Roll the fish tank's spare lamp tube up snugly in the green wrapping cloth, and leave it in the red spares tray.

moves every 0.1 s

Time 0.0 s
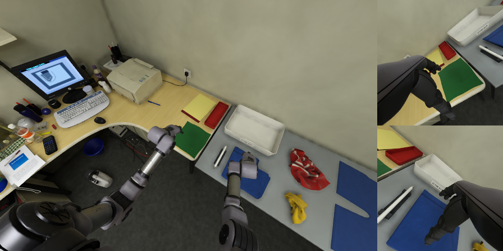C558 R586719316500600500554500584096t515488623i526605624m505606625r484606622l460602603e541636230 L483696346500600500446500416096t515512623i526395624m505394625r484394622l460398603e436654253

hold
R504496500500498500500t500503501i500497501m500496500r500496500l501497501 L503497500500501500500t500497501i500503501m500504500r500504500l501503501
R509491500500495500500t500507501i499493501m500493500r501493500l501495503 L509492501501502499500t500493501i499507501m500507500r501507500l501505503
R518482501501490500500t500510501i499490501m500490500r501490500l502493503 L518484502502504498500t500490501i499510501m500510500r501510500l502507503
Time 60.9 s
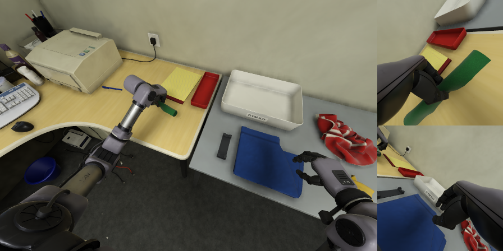C558 R599622284499591541498459591022t515528624i522566626m505565625r488566621l468566610e571645195 L462651382492600506431499428012t515477625i521449626m505450625r489450623l472452609e418632293

L443497524500512501500
L442497519500512501500
L442498514500511501500
L441498509500511501500
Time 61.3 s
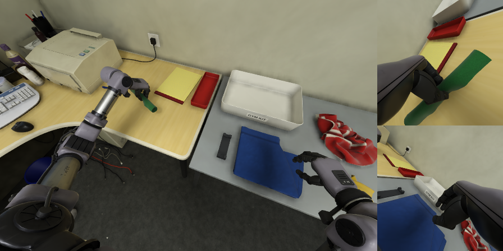C558 R599622284499591541498459591022t515528624i522566626m505565625r488566621l468566610e571645195 L440650390492599507421498439012t515476625i521449626m505450625r489450623l472452609e401617297

L439498507499512501500
L439497507499512501500
L442497508500512501500
L447498507500511501500
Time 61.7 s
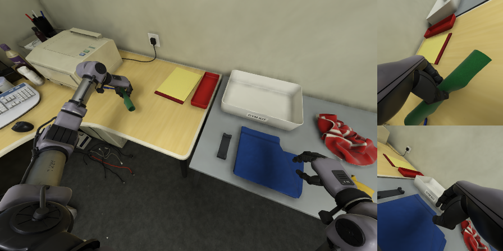C558 R599622284499591541498459591022t515528624i522566626m505565625r488566621l468566610e571645195 L411649393492599508410496456012t515476625i521449626m505450625r489450623l472452609e394606301

L459499505500508501500
L474499503500505501500
L488500501499503501500
hold
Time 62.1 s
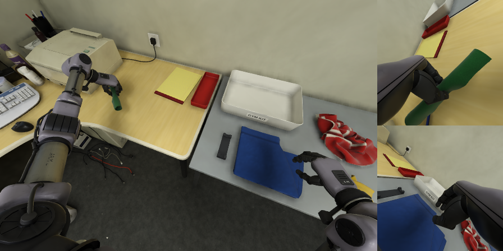C558 R599622284499591540498460591022t515528624i522566626m505565625r488566621l468566610e571645195 L398648395493599509407496464012t515476625i521449626m505450625r489450623l472452609e399599307

hold
hold
hold
hold
hold
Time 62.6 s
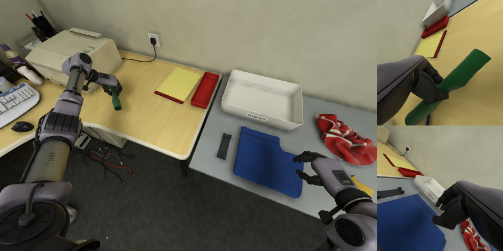C558 R599622284499591540498460591022t515528624i522566626m505565625r488566621l468566610e571645195 L398648395492599508407496464012t515476625i521449626m505450625r489450623l472452609e400599308

hold
B500500499
B499503494
B496507484
B494512473
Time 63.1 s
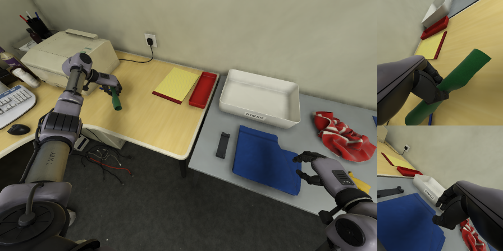C558 R599622284499591540498459591022t515528624i522566626m505565625r488566621l468566610e571645196 L398648395492599508407496464012t515476625i521449626m505450625r489450623l472452609e399599307

B492516462
B490520452
B489524444
B488528436
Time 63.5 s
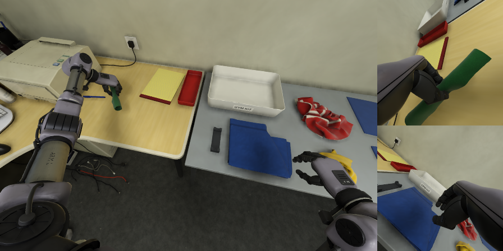C558 R599622284499591541498459591022t515528624i522566626m505565625r488566621l468566610e572645197 L398649395492599508407496464012t515476625i521449626m505450625r489450623l472452609e399599306

B487531429
B486533424
B485534422
B485534420
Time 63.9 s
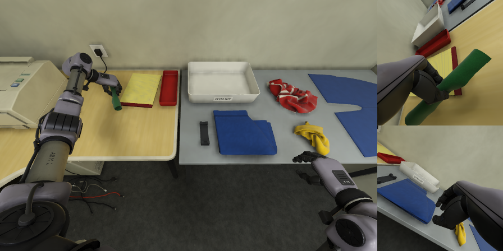C558 R599622284499591541498459591022t515528624i522566626m505565625r488566621l468566610e573645197 L398649395492599508407495464012t515476625i521449626m505450625r489449623l472452609e399599305

B485534420
L500500500501500500500 B485534421
B486533424
B486531427
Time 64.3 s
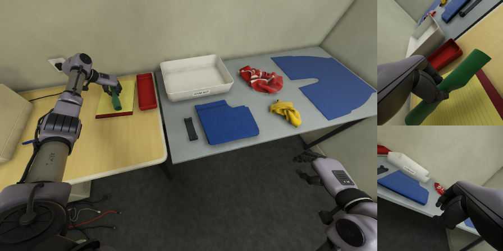C558 R599622284499591541498459591022t515528624i522566626m505565625r488566621l468566610e573645197 L398649394492599508407495464012t515476625i521449626m505450625r489449623l472452609e398599305

B487528435
B489525442
B490522449
B492517459
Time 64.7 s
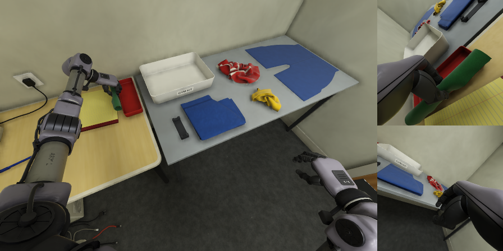C558 R599622284499591541498459591022t515528624i522566626m505565625r488566621l468566610e572645196 L398648395492599509407496464012t515476625i521449626m505450625r489449623l472452609e398600306

B493513468
B496508480
B498504491
hold
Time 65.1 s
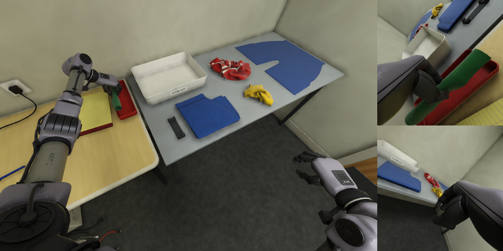C558 R599622284499591541498459591022t515528624i522566626m505565625r488566621l468566610e571645195 L398649395492599509407496464012t515476625i521449626m505450625r489449623l472452609e399600307

hold
hold
hold
hold
L505503504500499500500
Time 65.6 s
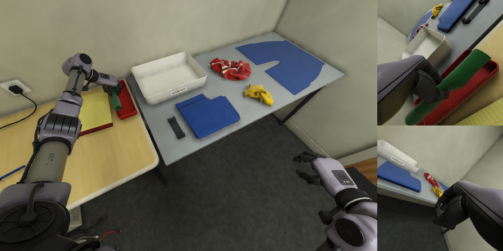C558 R599622284499591540498460591022t515528624i522566626m505565625r488566621l468566610e571645195 L398649395492599509407496464012t515476625i521449626m505450625r489449623l472452609e399600307

L511507507501498501500
L515512509501498501500
L514515509501498501500
L508516506
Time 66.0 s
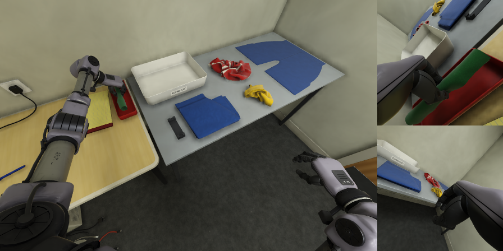C558 R599622284499591540498460591022t515528624i522566626m505565625r488566621l468566610e571645195 L403653398491599509408495461012t515476625i521449626m505450625r489449623l472452609e405601309

L501515501
L496513498
L494511497
L493508497
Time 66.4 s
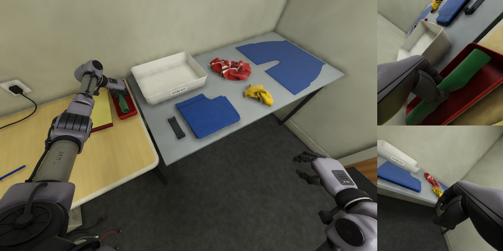C558 R599622284499591540498460591022t515528624i522566626m505565625r488566621l468566610e571645195 L403659398491599510408495461012t515476625i521449626m505450625r489449623l472452609e406602310

L492507496
L493508496
L494508497
L496506498
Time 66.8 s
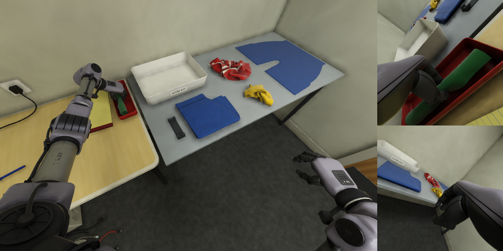C558 R599622284499591540498460591022t515528624i522566626m505565625r488566621l468566610e571645195 L400662396491599510408495461012t515476625i521449626m505450625r489449623l472452609e405602309

L499504500
hold
L500501500
hold
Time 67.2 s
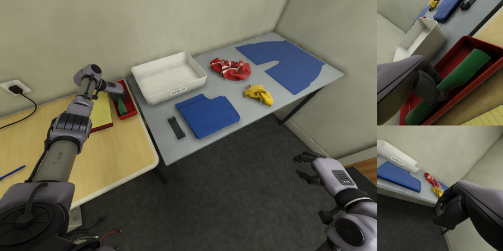C558 R599622284499591540498460591022t515528624i522566626m505565625r488566621l468566610e571645195 L399664396491599510408495461012t515476625i521449626m505450625r489449623l472452609e406602310

hold
hold
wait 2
Lt501478494i499510496m500503498r500503498l500499500
Lt500485497i500501499m500495500r500495500l499495500
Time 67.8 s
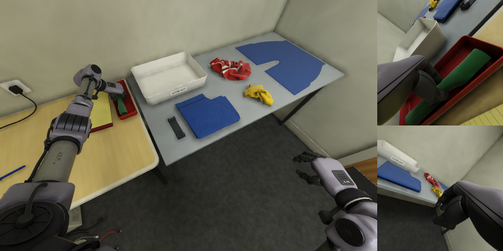C558 R599622284499591540498460591022t515528624i522566626m505565625r488566621l468566610e571645195 L399664396491599510408495461012t515476625i521449626m505450625r489449623l472452609e406602309

Lt500496499i501486501m500488500r499487500l496480501
Lt500502499i502480501m500477501r498476501l495476500
Lt501505499i502480499m500481500r498482499
Li502482499m500488500r499490499
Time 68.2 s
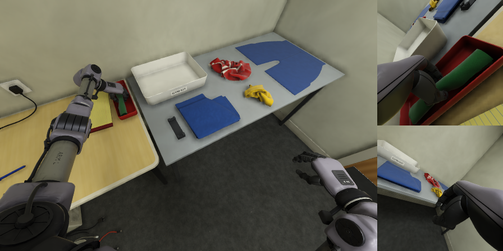C558 R599622284499591540498459591022t515528624i522566626m505565625r488566621l468566610e571645195 L399663396490599510408495461030t515477624i522434626m505430626r487428623l467429610e406602309

Li501487497m500497500
Li501491497
L500500500i500497498
Li500503501
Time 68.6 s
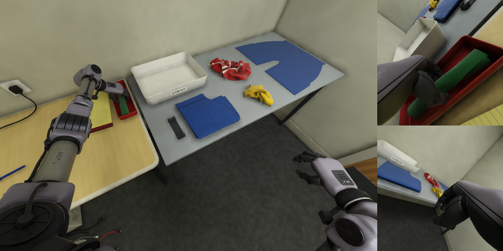C558 R599622284499591540498460591022t515528624i522566626m505565625r488566621l468566610e571645195 L399664396491599510408495461041t515480624i523421623m505427626r487427622l466427609e406602309

L499499500i499506502
L499500499
L499500499
hold
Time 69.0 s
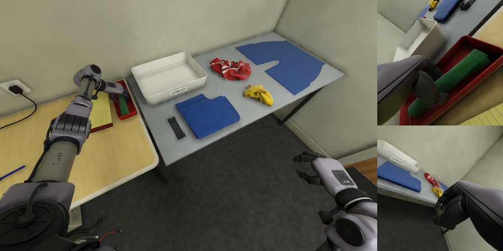C558 R599622284499591540498459591022t515528624i522566626m505565625r488566621l468566610e571645195 L399663396491599510408495461038t515479624i523426625m505427626r487427622l466427609e405603309

L499500499
L498500499
L498498499
L499493500
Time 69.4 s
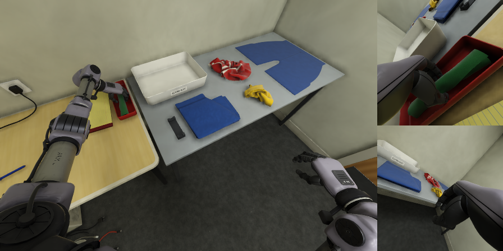C558 R599622284499591540498460591022t515528624i522566626m505565625r488566621l468566610e571645195 L399663395490599510408495461038t515479624i523427625m505427626r487427622l466427609e404603309

L500487500
L500480500
L500474499
L503469497499500498500
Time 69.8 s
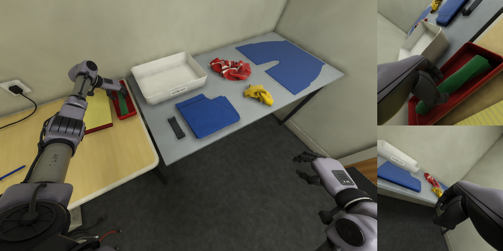C558 R599622284499591540498460591022t515528624i522566626m505565625r488566621l468566610e571645195 L399657395490599510408495461038t515479624i523427625m505427626r487427622l466427609e400602306

L507466493499501497500
L512462487498502495500
L516461482497502494500
L515467484497502494500
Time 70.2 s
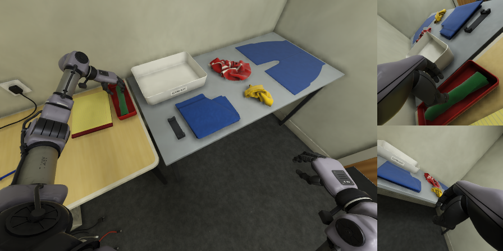C558 R599622284499591540498460591022t515528624i522566626m505565625r488566621l468566610e571645195 L403641391495600508407499463038t515479624i523427625m505427626r487427622l466427609e389598301

L512477488498501495500
L506489494
L502497498499500499500
hold
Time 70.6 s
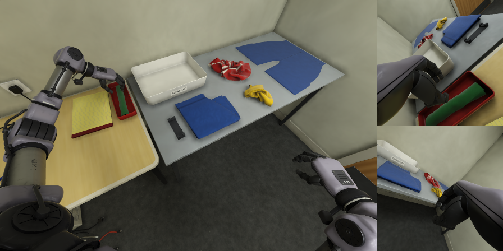C558 R599622284499591540498460591022t515528624i522566626m505565625r488566621l468566610e571645195 L407633387500600506407502464038t515479624i523427625m505427626r487427622l466427609e385595298

hold
L499500500
hold
hold
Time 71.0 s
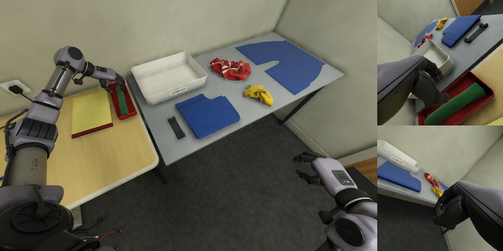C558 R599622284499591540498460591022t515528624i522566626m505565625r488566621l468566610e571645195 L407633387500600505407502464038t515479624i523427625m505427626r487427622l466427609e385595299

hold
hold
hold
hold
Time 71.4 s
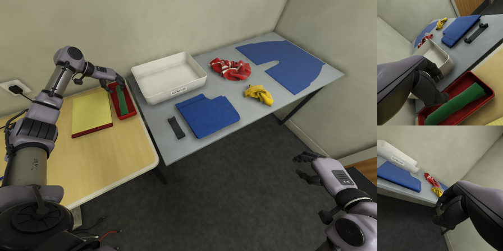C558 R599622284499591540498460591022t515528624i522566626m505565625r488566621l468566610e571645195 L407633387500600505407502464038t515479624i523427625m505427626r487427622l466427609e385595299

hold
hold
hold
hold
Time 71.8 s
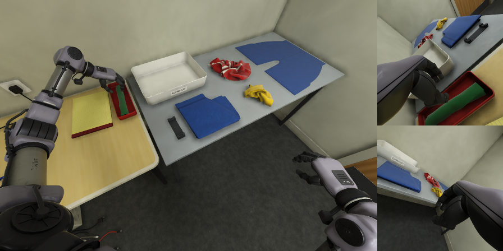C558 R599622284499591540498460591022t515528624i522566626m505565625r488566621l468566610e571645195 L407633387500600505407502464038t515479624i523427625m505427626r487427622l466427609e385595299

done
